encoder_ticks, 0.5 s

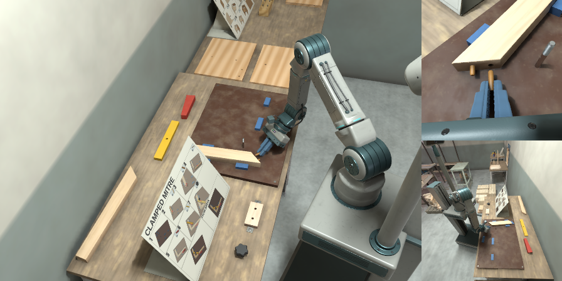R joints 33 54 -5 118 77 50 9, 464 -114 37, 34 62 -71, 88 -48 1, 6. Torso joints 615. Base. Camera 1 922 1346, 38 -56 -74, -85 -52 -5
2422,2665,1987,3395,2927,2621,2145,6,615,0,0,2048

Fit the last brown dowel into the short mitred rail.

2406,2664,2002,3399,2950,2606,2147,0,615,0,0,2048
